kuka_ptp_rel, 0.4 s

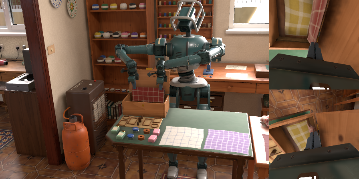R joints 93 91 -103 124 -84 97 -54, 258 -388 955, -31 2 -95, -95 5 31, 2. L joints 94 -16 -102 79 -64 73 -3, 271 -183 956, -33 -6 -94, -94 4 33, 2. Torso joints 425. Base. Camera 2380 135 1740, -91 -22 -35, -22 97 -5

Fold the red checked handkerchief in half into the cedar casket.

R: PTP_REL {A1 -4.16, A2 -0.87, A3 -2.80, A4 -0.53, A5 -3.16, A6 -4.97, A7 0.09}
R: GRIP(1.5)
L: PTP_REL {A1 -3.57, A2 -0.78, A3 -2.83, A4 -0.89, A5 -1.52, A6 -2.17, A7 -0.99}
L: GRIP(0.8)
